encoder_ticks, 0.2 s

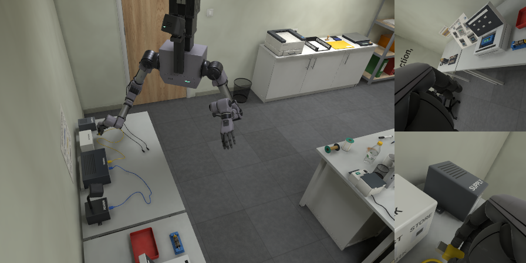R joints -19 28 78 -9 -81 145, 204 -605 58, 14 -21 -97, -69 -72 6, 11, tips 15 34 124, 22 60 125, 5 60 125, -12 43 56, -28 40 51. L joints -2 32 142 4 -95 7, 416 401 427, 14 41 -90, -99 3 -14, 96, tips 15 12 123, 26 -105 124, 5 -106 125, -16 -106 122, -40 -102 103. Torso joints 602. Base. Camera 1657 445 1535, -75 -14 -65, -23 97 6
1834,2367,2932,1944,1130,3702,11,15,34,124,22,60,125,5,60,125,-12,43,56,-28,40,51,2026,2406,3664,2089,966,2132,96,15,12,123,26,-105,124,5,-106,125,-16,-106,122,-40,-102,103,602,0,0,2048

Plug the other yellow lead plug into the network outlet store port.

1906,2381,2865,2023,1080,3693,0,18,59,114,21,48,121,5,49,120,-12,43,56,-27,40,51,2027,2406,3664,2089,966,2131,96,15,12,123,26,-105,124,5,-106,125,-16,-106,122,-40,-102,103,602,0,0,2048
